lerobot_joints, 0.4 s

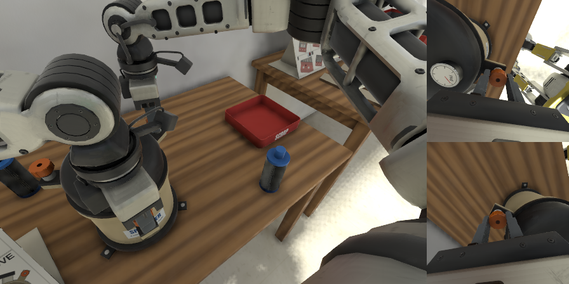R joints 104 22 -108 79 -75 81 -24, 511 -101 199, 0 0 -100, -98 22 0, 34. L joints 91 13 -86 116 92 -93 25, 300 -13 199, 0 0 -100, -98 -20 0, 35. Torso joints 372. Base. Camera 112 -39 507, 62 -34 -70, -48 -88 0
{"right_j1.pos": 104.2, "right_j2.pos": 22.5, "right_j3.pos": -107.7, "right_j4.pos": 79.2, "right_j5.pos": -74.7, "right_j6.pos": 80.8, "right_j7.pos": -24.0, "right_grip.pos": 31, "left_j1.pos": 91.0, "left_j2.pos": 13.4, "left_j3.pos": -86.5, "left_j4.pos": 116.2, "left_j5.pos": 92.4, "left_j6.pos": -93.0, "left_j7.pos": 24.5, "left_grip.pos": 32, "t1.pos": 371.7, "forward.pos": 0.0, "left.pos": 0.0, "turn_left.pos": 0.0}

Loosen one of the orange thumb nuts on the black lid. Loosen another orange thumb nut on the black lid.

{"right_j1.pos": 101.8, "right_j2.pos": 23.1, "right_j3.pos": -103.9, "right_j4.pos": 78.6, "right_j5.pos": -77.0, "right_j6.pos": 83.4, "right_j7.pos": -79.9, "right_grip.pos": 22, "left_j1.pos": 93.1, "left_j2.pos": 13.3, "left_j3.pos": -88.1, "left_j4.pos": 115.8, "left_j5.pos": 94.0, "left_j6.pos": -91.2, "left_j7.pos": 80.3, "left_grip.pos": 0, "t1.pos": 372.8, "forward.pos": 0.1, "left.pos": 0.0, "turn_left.pos": 0.0}
